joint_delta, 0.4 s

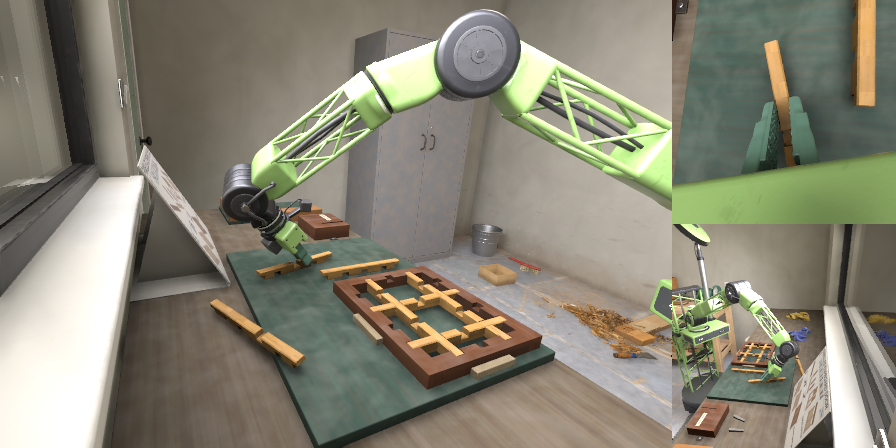R joints 3 61 68 151 -82 144, 963 -160 30, -45 -46 -77, -71 71 0, 14. Torso joints 627. Base. Camera 859 613 365, 5 -96 -29, -100 -6 5

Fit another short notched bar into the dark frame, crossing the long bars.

R497472521492514470486 B500500500
